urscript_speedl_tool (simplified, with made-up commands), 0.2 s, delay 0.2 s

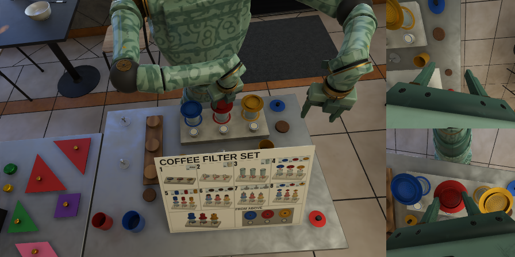R 43 712 539, -8 98 18, 91 0 41, 53. L 327 641 413, 0 100 1, 97 1 -24, 72. Base. Camera 838, -8 85 52, 100 9 0

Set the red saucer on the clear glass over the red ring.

right: speedl(in_tool([-0.002, 0.000, 0.020, 0.00, 0.00, 0.00]), a=5)
right: rq_move(150)
left: speedl(in_tool([0.000, 0.000, 0.000, 0.00, 0.00, 0.00]), a=5)
left: rq_move(88)
set_base([0.000, 0.000, 0.00])
